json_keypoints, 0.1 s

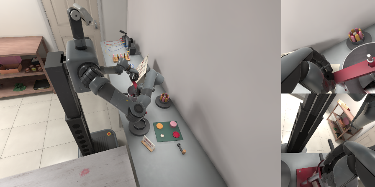R 425 -119 241, 0 0 -100, -75 67 0, 18, tips 15 31 123, 25 64 124, 6 67 124, -14 61 121. L 429 93 242, 1 0 -100, -97 -23 -1, 19, tips 17 -30 123, 25 -65 124, 6 -66 124, -14 -62 121. Base. Camera 86 -861 1023, 30 67 -68, 94 -34 8
{"right": {"points": [425.3, -118.1, 360.8, 439.5, -131.3, 240.9, 411.4, -106.1, 240.8], "thumb": [15.4, 31.2, 122.6], "index": [25.1, 64.4, 124.0], "middle": [5.6, 66.5, 123.7], "ring": [-13.8, 61.2, 121.1]}, "left": {"points": [427.9, 92.8, 361.5, 409.9, 88.0, 241.4, 448.2, 97.2, 241.7], "thumb": [17.2, -29.7, 122.8], "index": [25.2, -65.0, 124.1], "middle": [5.6, -66.3, 124.3], "ring": [-14.0, -62.4, 120.9]}, "base": [0.0, 0.0, 0.000]}

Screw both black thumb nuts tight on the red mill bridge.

{"right": {"points": [424.5, -118.2, 360.7, 429.7, -128.4, 240.7, 421.0, -106.9, 240.8], "thumb": [19.4, 50.2, 115.6], "index": [24.1, 52.4, 120.0], "middle": [5.6, 59.5, 121.7], "ring": [-14.0, 61.1, 121.2]}, "left": {"points": [428.8, 94.4, 361.4, 418.0, 96.4, 241.3, 441.6, 91.0, 241.5], "thumb": [18.2, -44.7, 118.8], "index": [24.2, -57.0, 122.1], "middle": [5.6, -61.3, 123.3], "ring": [-14.0, -60.4, 120.9]}, "base": [-0.1, 0.0, 0.000]}
